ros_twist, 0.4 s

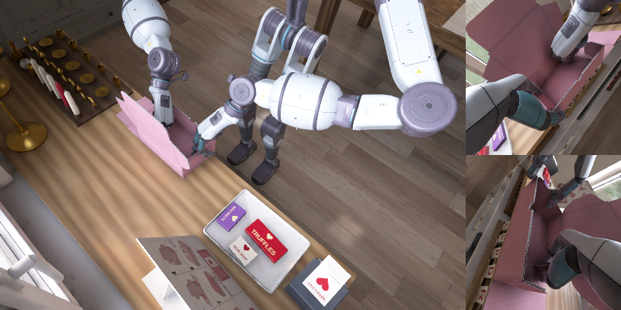R 599 -82 785, 44 -25 -86, 46 89 -2, 0, tips 18 45 153, 28 63 154, 6 64 152. L 503 136 829, -8 9 -99, -94 33 10, 50, tips 61 -39 149, 30 -133 152, 6 -85 157. Camera 956 563 1720, -44 -34 -83, -68 73 6

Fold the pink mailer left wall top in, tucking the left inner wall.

right_twist: {linear: {x: -0.001, y: 0.000, z: 0.000}, angular: {x: 0.00, y: 0.00, z: 0.00}}
right_gripper: {position: 0.000}
right_thumb: {thumb_x: 0.000, thumb_y: 0.000, thumb_z: 0.000}
right_index: {index_x: 0.000, index_y: 0.000, index_z: 0.000}
right_middle: {middle_x: 0.000, middle_y: 0.000, middle_z: 0.000}
left_twist: {linear: {x: 0.000, y: 0.000, z: 0.000}, angular: {x: 0.00, y: 0.00, z: 0.00}}
left_gripper: {position: 0.043}
left_thumb: {thumb_x: 0.000, thumb_y: 0.000, thumb_z: 0.000}
left_index: {index_x: -0.002, index_y: 0.003, index_z: 0.002}
left_middle: {middle_x: -0.005, middle_y: 0.024, middle_z: -0.002}
